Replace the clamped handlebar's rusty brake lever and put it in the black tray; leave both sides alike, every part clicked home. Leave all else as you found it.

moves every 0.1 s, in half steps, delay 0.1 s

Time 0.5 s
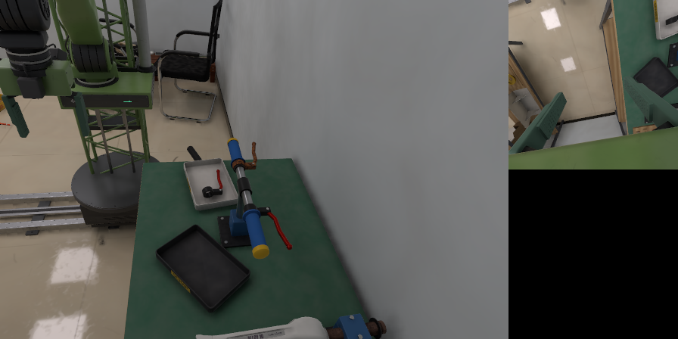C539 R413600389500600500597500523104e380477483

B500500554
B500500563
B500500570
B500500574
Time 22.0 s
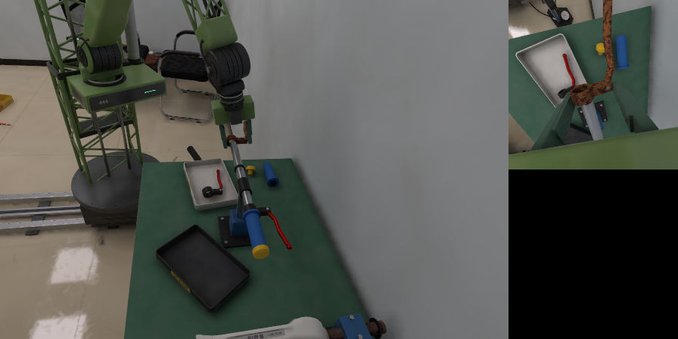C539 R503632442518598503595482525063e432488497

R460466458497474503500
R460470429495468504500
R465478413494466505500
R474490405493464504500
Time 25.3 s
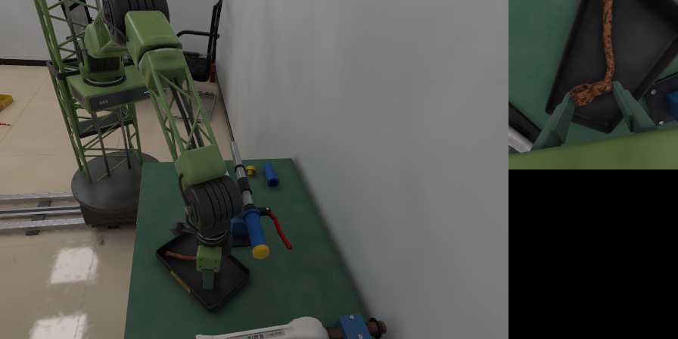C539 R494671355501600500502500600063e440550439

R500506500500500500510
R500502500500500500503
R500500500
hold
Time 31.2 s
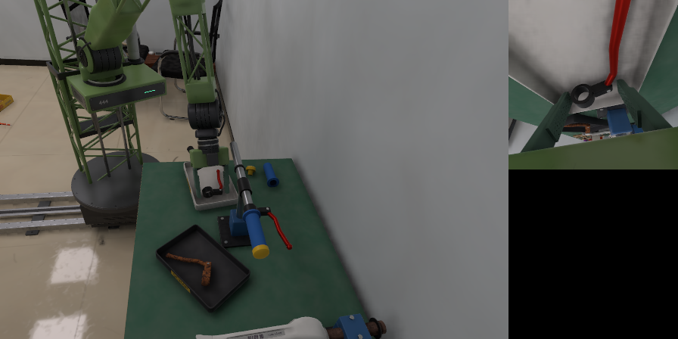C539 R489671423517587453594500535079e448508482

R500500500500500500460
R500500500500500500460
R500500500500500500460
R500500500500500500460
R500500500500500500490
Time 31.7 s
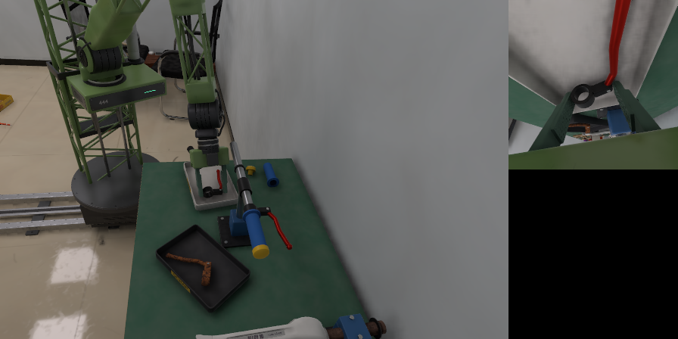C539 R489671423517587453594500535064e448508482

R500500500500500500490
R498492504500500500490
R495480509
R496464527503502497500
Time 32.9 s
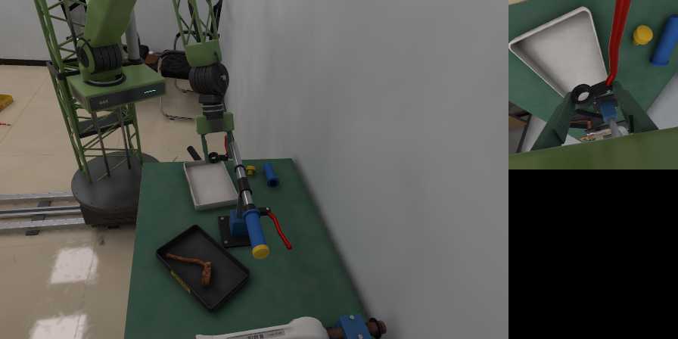C539 R492650444520591464596490526063e438489502

R514476520507504499500
R514474517
R514476514506502498500
R513478510506502498500
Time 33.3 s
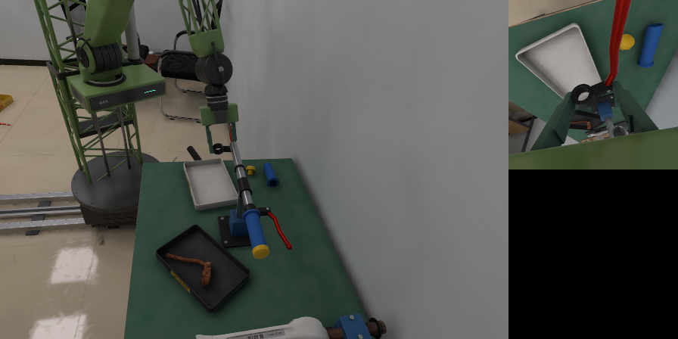C539 R495645448519592467596488523063e437486506

R514474507506504498500
R518470503506504498500
R522470498507504499500
R527470488507504499500
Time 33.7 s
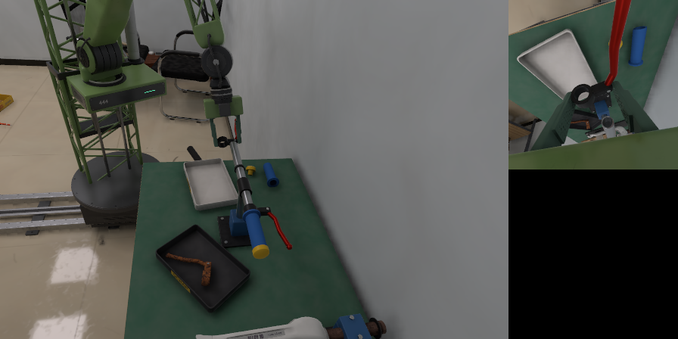C539 R499638449520594472597485519063e435484508

R530466480509506498500
R525474474507504496500
R516484472506504498500
R508494478
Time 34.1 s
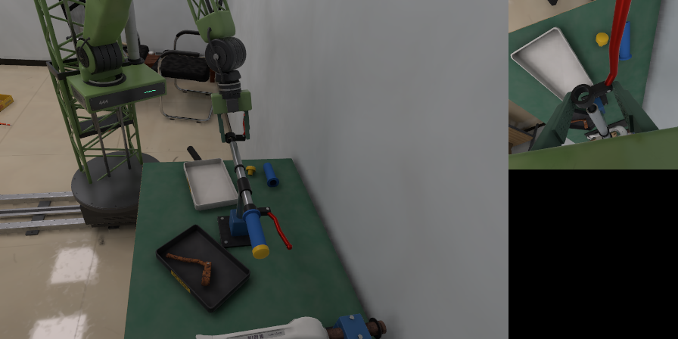C539 R504633444520595475597483516063e434484507

R505498491502500499500
hold
R498500501
hold
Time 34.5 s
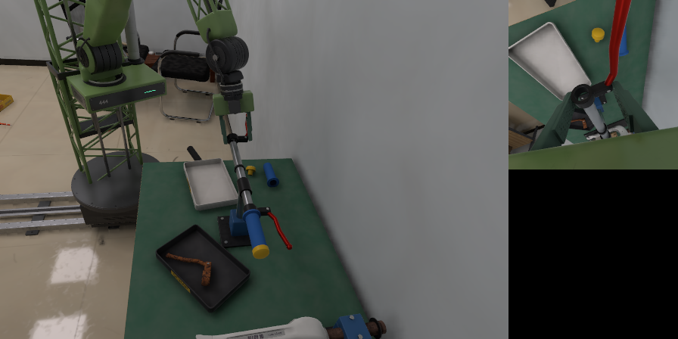C539 R505632442521595476597483515063e434485506

hold
R503500487
R505500478500502500500
R503504482
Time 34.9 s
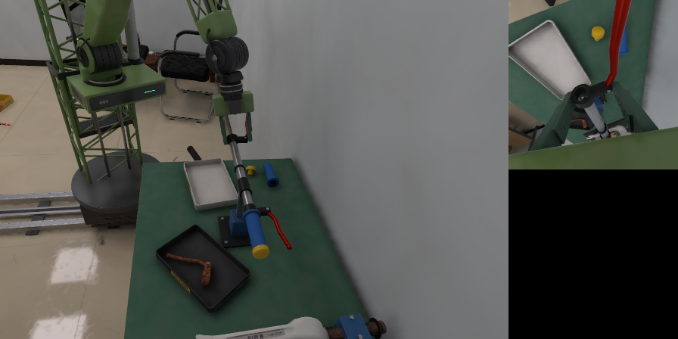C539 R505633440521595477597483515063e434486504

R501506494
R497504497493500498500
R499504496487500497500
R499504496486500499500
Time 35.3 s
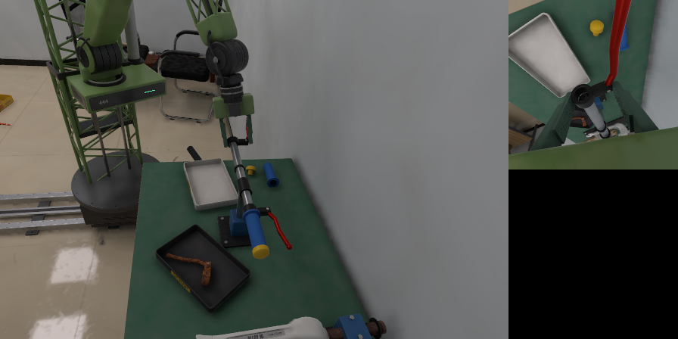C539 R505633439522593471597482516063e435486505

R499502496487500497500
R499502496487500497500
R499502496489502499500
R499502496489502499500
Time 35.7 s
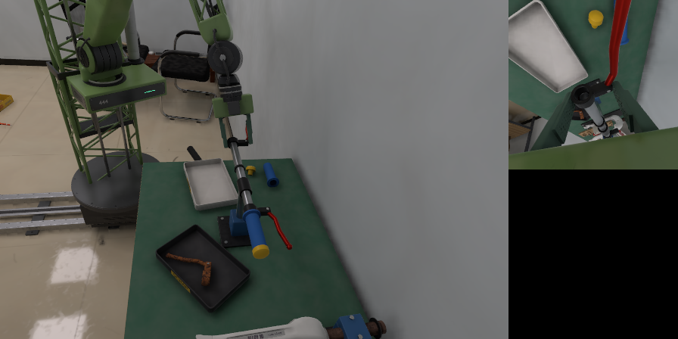C539 R506633438523590463597482517063e435485507

R499502496490500498500
R499500496490500498500
R499500496490500498500
R500500497490500498500
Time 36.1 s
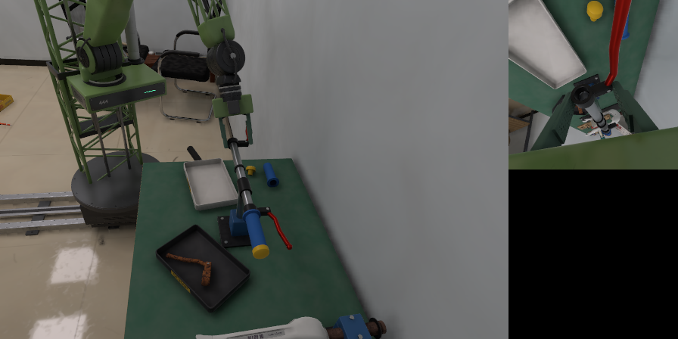C539 R506633437525587457597482518063e436485508

hold
R500500500
hold
hold
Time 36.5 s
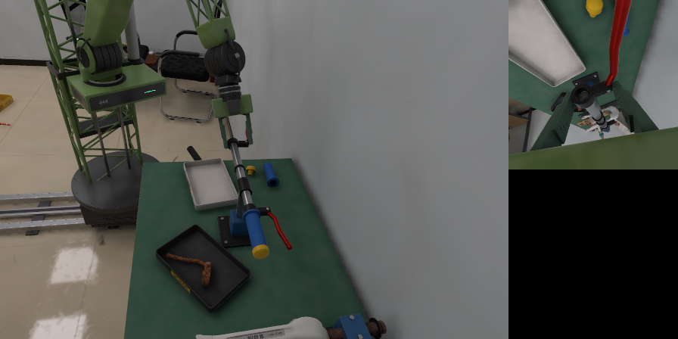C539 R506633437525585455596482519063e436485508

R501500489
R504500476
R507500464
R509500457
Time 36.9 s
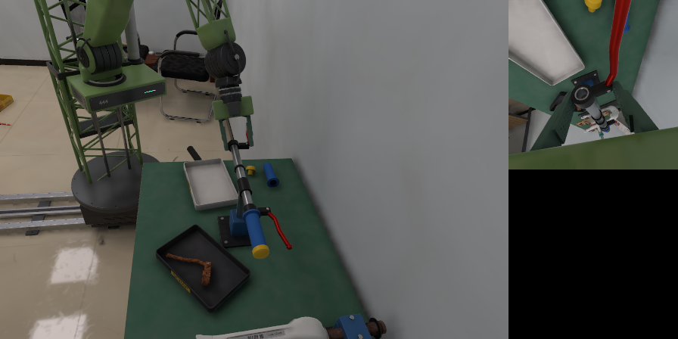C539 R507633432525586455596482519063e437487505

R509500451
R509500454
R509498454
R509498451
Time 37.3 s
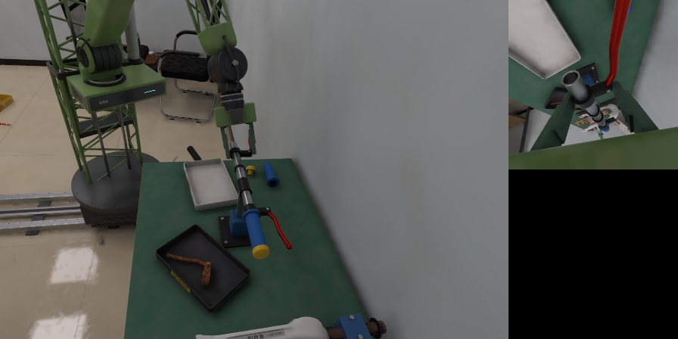C539 R509633422525586455596482519063e437490500

R509498451
R509500451
R509500457
R508502462
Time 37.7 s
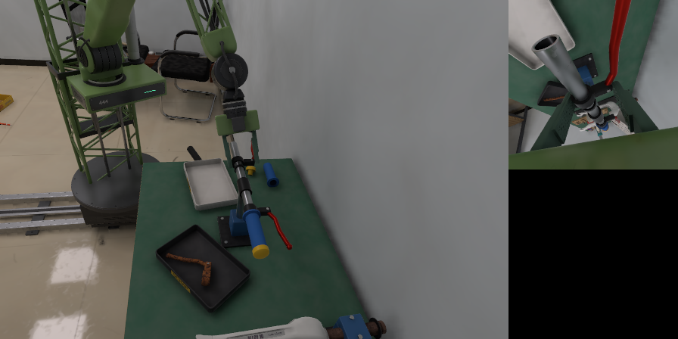C539 R511633413525585455596481519063e438493495

R506504472
R505506478
R505508478
hold
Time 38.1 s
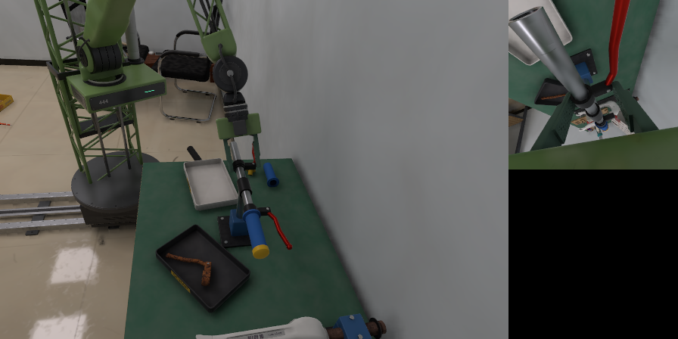C539 R511633411525586456596481519063e438494493

hold
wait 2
R503504485
R501502492
R499500498
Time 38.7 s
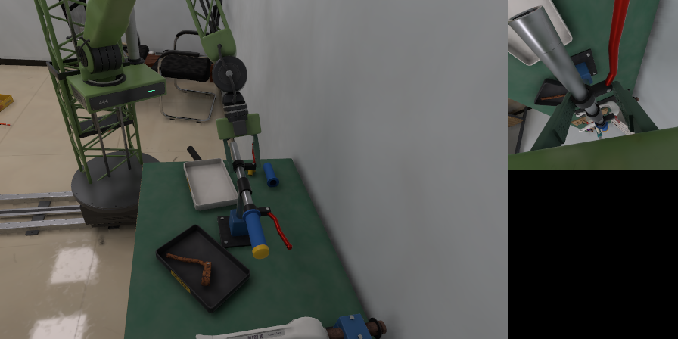C539 R511633411526586455596481519063e438494493

R497498505
hold
hold
R494498505
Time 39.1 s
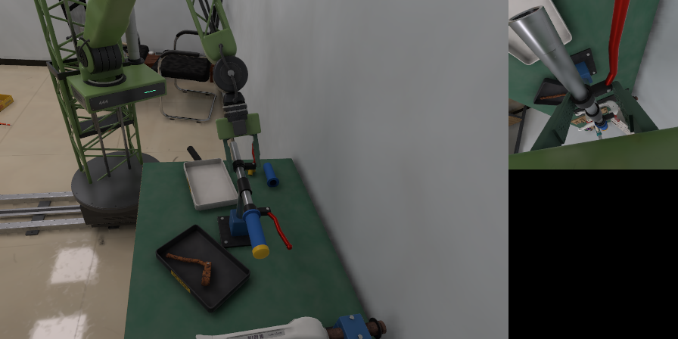C539 R511633411526585455596481519063e438494493

hold
hold
R495500507501502502516
hold
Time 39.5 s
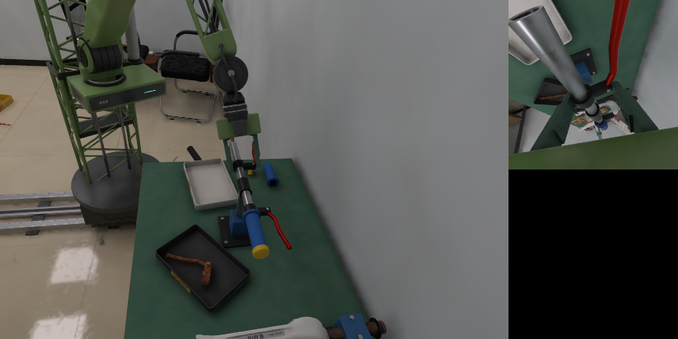C539 R511633411526585455596481519063e438494494

R497498505
hold
R498494504500500500500
R495482509
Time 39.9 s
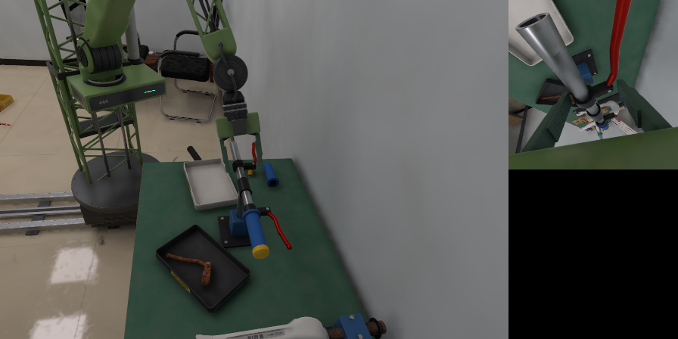C539 R510633412525586455596482519079e438493494

R491468520501500502500
R488462530505500503500
R486464550509498505497
R488468574512498508500
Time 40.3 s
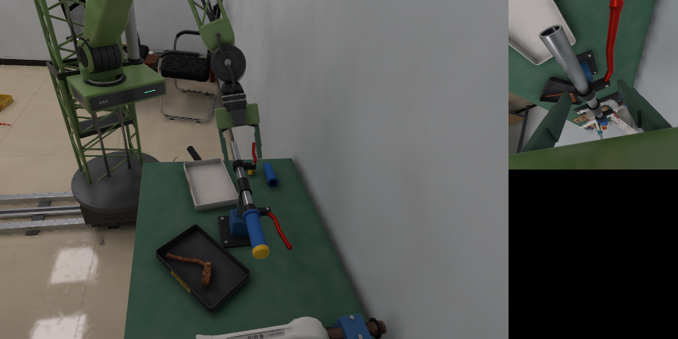C539 R508625419524588458597483519078e433487500

R496484596517498512490
R509506606520498512500
R521530604520498512490
R533546600520498512500
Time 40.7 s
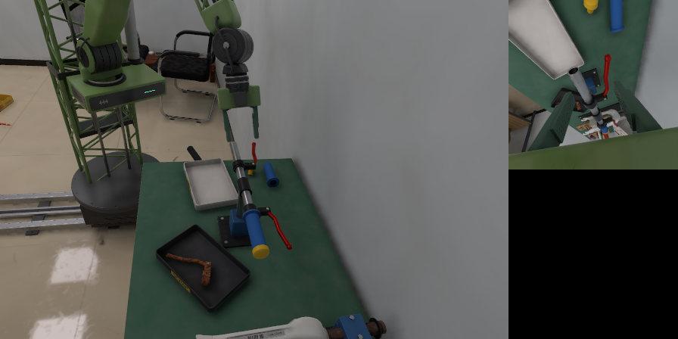C539 R509624437518593468598488518065e435484509

R541562585520498512494
R548574569520498512500
R556580553520498512500
R562582538520498512500
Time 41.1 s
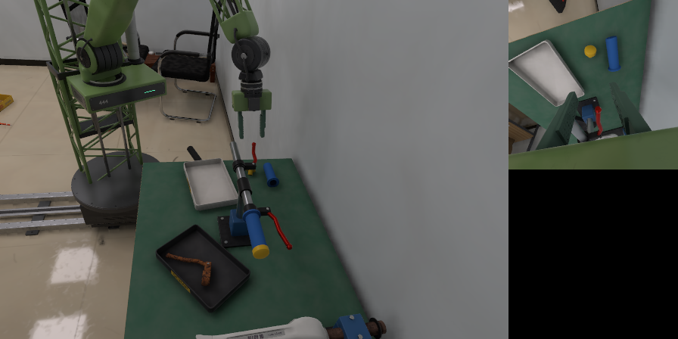C539 R520640456509598484598494518054e449493509

R561582525520498512500
R561578515519498510500
R552564507516498507500
R537544504511498504500
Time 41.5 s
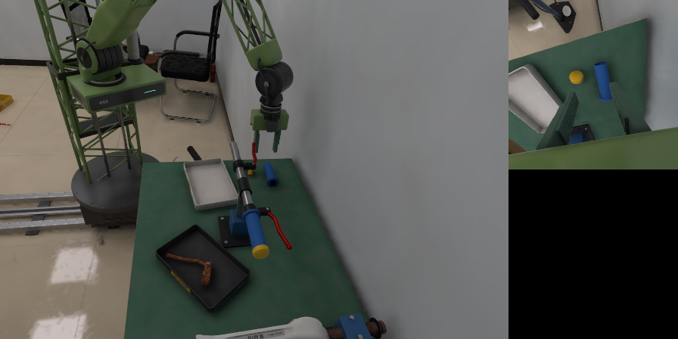C539 R533656459501600497598500519054e465509503

R520522502
R508508501503500500500
R500502500
R497500500500500500500
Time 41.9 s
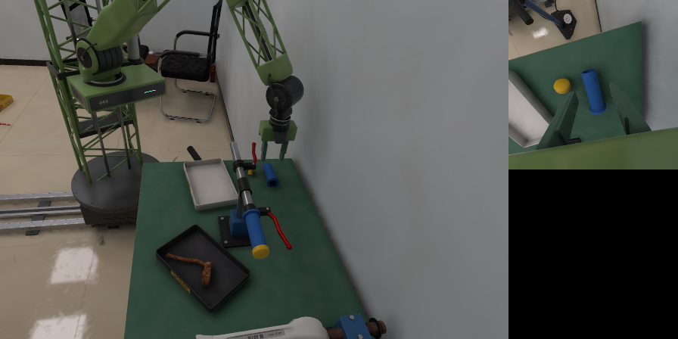C539 R535659460500600500598500520054e468512501

hold
hold
R500508487
R501520476500502500500
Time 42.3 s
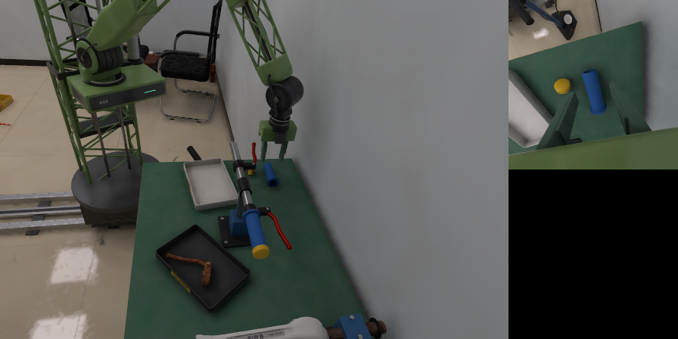C539 R535660459500600500598500520054e468513501

R502548470500504500500
R500566474500504500500
R500562484
R501542494
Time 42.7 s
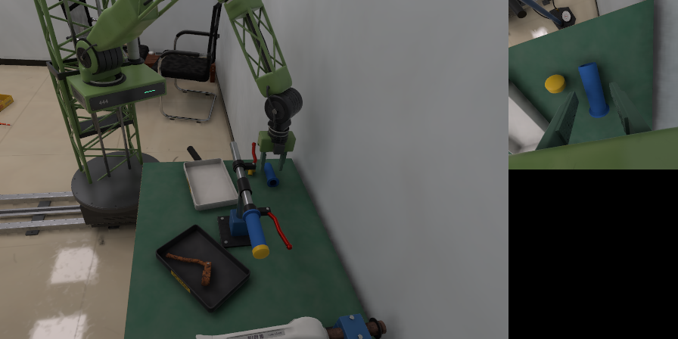C539 R535670454500600500598500518054e472521495

R500520500
hold
hold
hold
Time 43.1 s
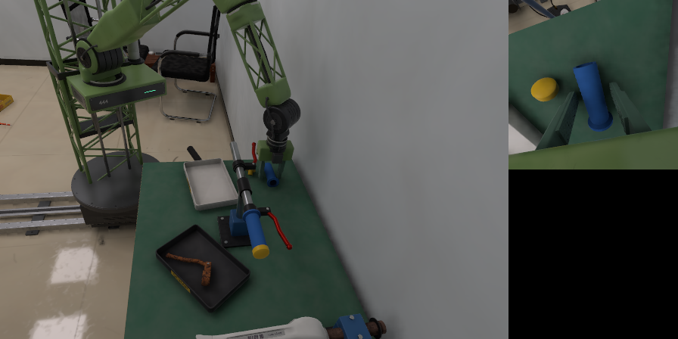C539 R535674453500600500598500518054e473522494

hold
R500500500500500500460
R500500500500500500460
R500500500500500500460
R500500500500500500460
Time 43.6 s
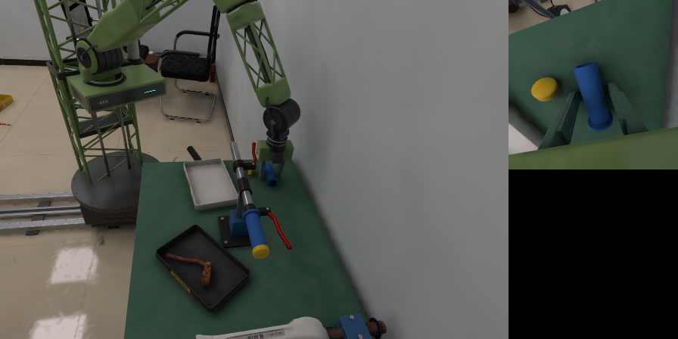C539 R535674453500600500598500518039e473522494

R500500500500500500468
hold
hold
hold
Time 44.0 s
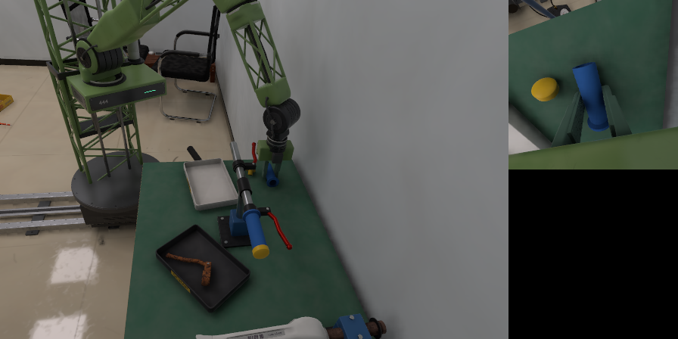C539 R535674453500600500598500518030e473522494

R500492500
R500480500
R501462507503500500500
R501442520506500501500
